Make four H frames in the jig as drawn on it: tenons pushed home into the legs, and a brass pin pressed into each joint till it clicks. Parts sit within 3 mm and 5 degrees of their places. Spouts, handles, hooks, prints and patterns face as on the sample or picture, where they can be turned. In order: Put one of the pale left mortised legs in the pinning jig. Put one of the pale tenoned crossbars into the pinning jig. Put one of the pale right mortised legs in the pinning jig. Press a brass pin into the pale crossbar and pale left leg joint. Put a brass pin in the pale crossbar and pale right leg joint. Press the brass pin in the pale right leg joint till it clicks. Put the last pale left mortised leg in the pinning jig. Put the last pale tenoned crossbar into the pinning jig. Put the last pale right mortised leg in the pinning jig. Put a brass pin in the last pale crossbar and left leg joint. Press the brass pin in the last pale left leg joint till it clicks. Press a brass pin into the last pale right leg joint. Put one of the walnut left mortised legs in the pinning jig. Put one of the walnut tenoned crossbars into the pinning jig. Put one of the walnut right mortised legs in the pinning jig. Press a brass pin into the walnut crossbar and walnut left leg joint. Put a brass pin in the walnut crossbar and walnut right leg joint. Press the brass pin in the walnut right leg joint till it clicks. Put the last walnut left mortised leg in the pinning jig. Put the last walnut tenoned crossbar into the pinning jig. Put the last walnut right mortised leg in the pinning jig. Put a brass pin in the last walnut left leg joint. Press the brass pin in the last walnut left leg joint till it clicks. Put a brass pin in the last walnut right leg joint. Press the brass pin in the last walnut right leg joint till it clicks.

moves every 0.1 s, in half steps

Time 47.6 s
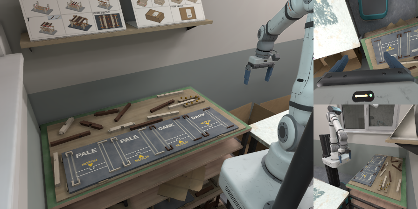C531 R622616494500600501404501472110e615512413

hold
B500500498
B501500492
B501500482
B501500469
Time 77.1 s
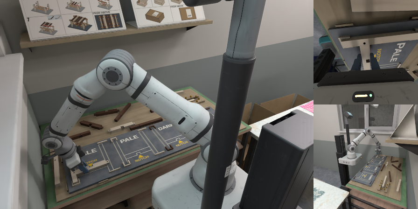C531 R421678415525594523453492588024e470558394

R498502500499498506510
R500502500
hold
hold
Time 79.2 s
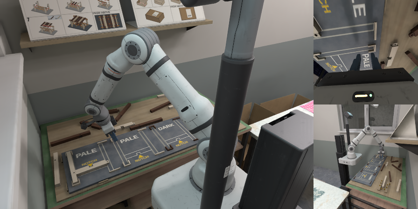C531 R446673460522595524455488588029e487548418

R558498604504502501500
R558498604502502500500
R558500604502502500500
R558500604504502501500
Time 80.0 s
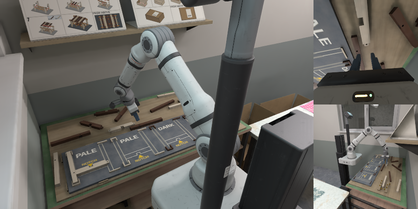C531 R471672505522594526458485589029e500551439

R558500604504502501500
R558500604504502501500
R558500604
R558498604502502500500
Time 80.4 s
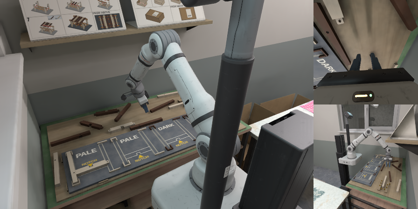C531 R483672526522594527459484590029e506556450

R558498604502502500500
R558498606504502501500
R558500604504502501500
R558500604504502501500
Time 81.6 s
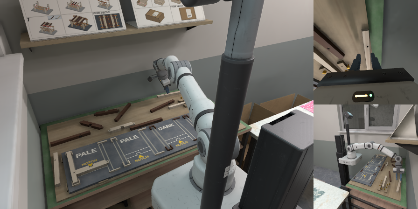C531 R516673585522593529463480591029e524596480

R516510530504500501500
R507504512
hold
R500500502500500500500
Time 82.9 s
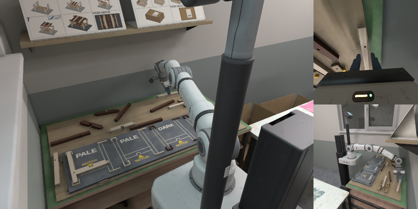C531 R518678589521593530463479591029e525604483

R502526500500500500470
R500516500
R500504500
hold
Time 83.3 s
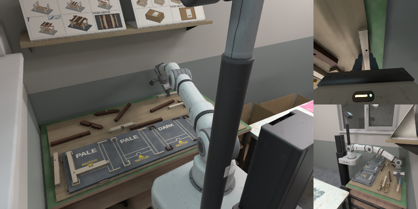C531 R518682589521593530463479591018e525606483

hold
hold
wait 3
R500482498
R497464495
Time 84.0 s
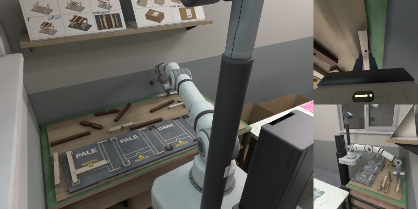C531 R518681589521593530463479591016e525605483

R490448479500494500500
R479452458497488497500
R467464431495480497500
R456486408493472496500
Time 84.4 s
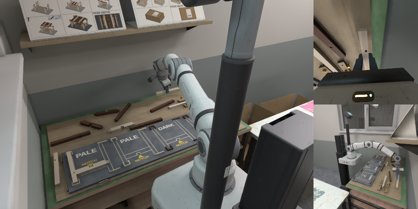C531 R514672581520593531456481588016e524588478

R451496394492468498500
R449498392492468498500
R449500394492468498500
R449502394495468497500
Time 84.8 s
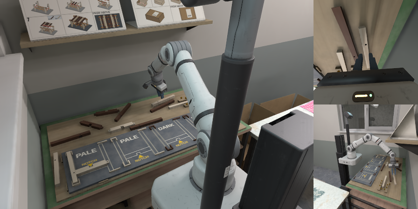C531 R505672563515594531439485578018e520569467

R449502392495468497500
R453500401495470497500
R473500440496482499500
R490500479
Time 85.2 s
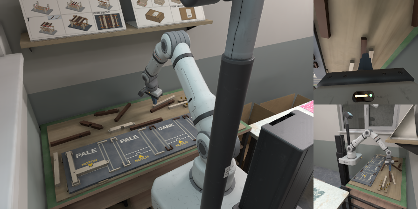C531 R495672541511595531423488563000e517558458

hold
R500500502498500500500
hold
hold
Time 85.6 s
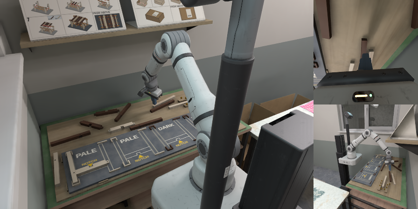C531 R495672541511595530423489563000e517558458

R504498507498500501500
R509496514493502503500
R521498534486506507500
R529500550479508510525
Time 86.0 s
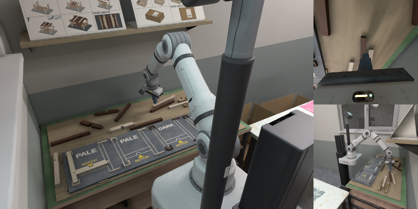C531 R496672545509596525424490565000e518560461

R537500562477510511500
R538502564475510511500
R536506558477510511500
R529510550479510510500
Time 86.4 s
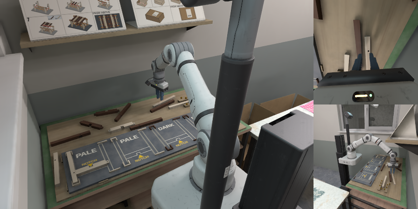C531 R503672556504599510429496570021e524574472

R519512533486506507500
R510512519491504502500
R504506507
R503502503
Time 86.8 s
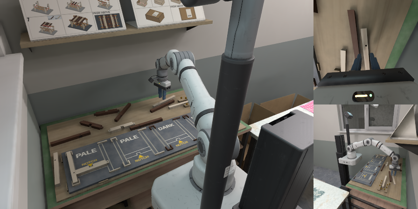C531 R507675562500600500432500574025e526584477

hold
R500500500
hold
hold
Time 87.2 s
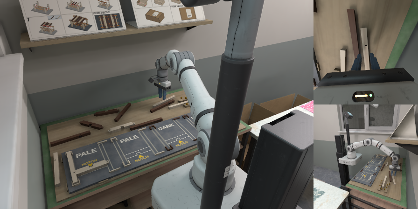C531 R507675562501600500432500574025e526584477

hold
R500516500
R500534502
R500546500
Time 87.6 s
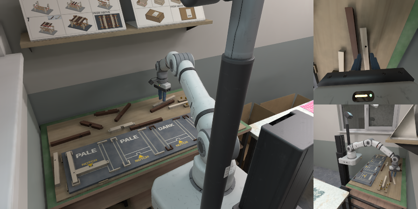C531 R507679562501600501432500574025e526586478

R500542500500500502475
R500526500
R500512500
hold
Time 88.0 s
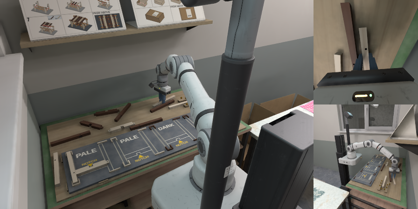C531 R507683562500600500432499574016e526589479

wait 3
R500486498
R499468496500498500500
R490448481502494500500
R481448459500488500500
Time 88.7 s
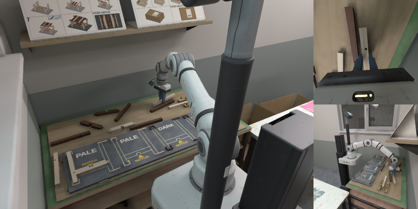C531 R506678561499600501431499572016e526584477

R466464433500480498500
R457486412500474498500
R449496400500472500500
R448498396498470500500
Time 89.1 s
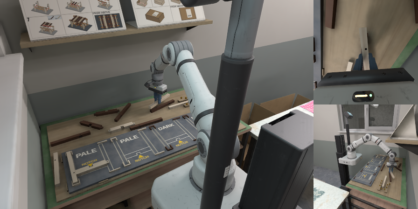C531 R498674545500600502420499560016e522569468

R450498396498470500500
R450500398498470500500
R450498398500470500500
R450498398500470500500
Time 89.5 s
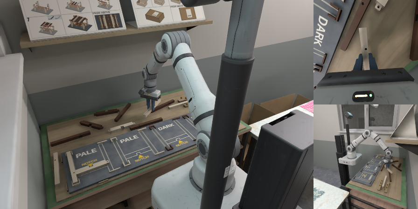C531 R488674524500600501409500542016e516557457

R448498398500470502500
R450500398498472501500
R450500398498470500500
R450498398498470500500
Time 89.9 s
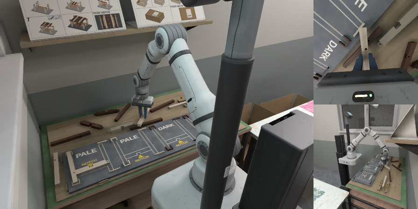C531 R479674506500600501403499525016e511550447

R448498398500470500500
R450500398500470500500
R450500398500470500500
R450500398498470500500
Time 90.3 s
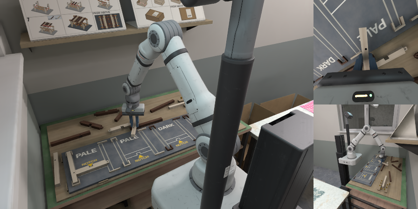C531 R468674485500600501400500503016e505545436

R450498398498472500500
R450500398498472500500
R450498398500470502500
R450500398500470502500
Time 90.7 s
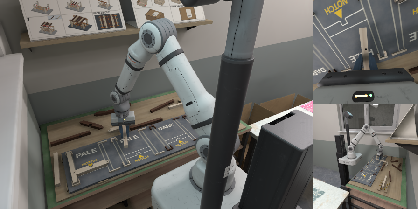C531 R458674464500600501402500483016e500542425

R450500398500470500500
R449502400498472500500
R455506410498474500500
R464510424498478501500
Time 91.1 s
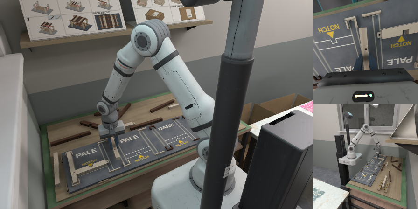C531 R446675442500600501408500461016e494541415

R475512449500484502500
R486510472500492500500
R494508488500496500500
hold
